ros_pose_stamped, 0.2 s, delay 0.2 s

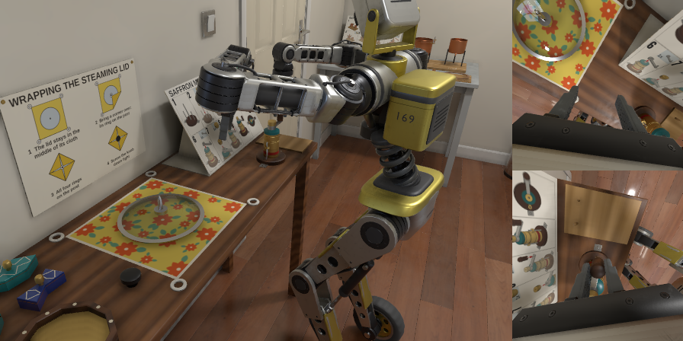R 414 -53 147, -1 4 -100, -79 -62 -2, 24. L 366 272 196, 15 10 -98, 54 -84 0, 66. Base. Camera -379 1035 645, 56 -68 -48, -77 -64 1
right_pose: {position: {x: 0.4139, y: -0.0531, z: 0.1466}, orientation: {x: -0.899, y: 0.437, z: 0.011, w: 0.015}}
right_gripper: {position: 0.0239}
left_pose: {position: {x: 0.3665, y: 0.2722, z: 0.1960}, orientation: {x: -0.956, y: -0.279, z: -0.085, w: 0.025}}
left_gripper: {position: 0.0658}
base: {forward: 0.0000, left: 0.0000, turn_left: 0.000}

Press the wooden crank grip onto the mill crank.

right_pose: {position: {x: 0.4139, y: -0.0532, z: 0.1358}, orientation: {x: -0.899, y: 0.437, z: 0.010, w: 0.016}}
right_gripper: {position: 0.0000}
left_pose: {position: {x: 0.3665, y: 0.2722, z: 0.1959}, orientation: {x: -0.956, y: -0.279, z: -0.085, w: 0.025}}
base: {forward: 0.0001, left: 0.0000, turn_left: 0.000}
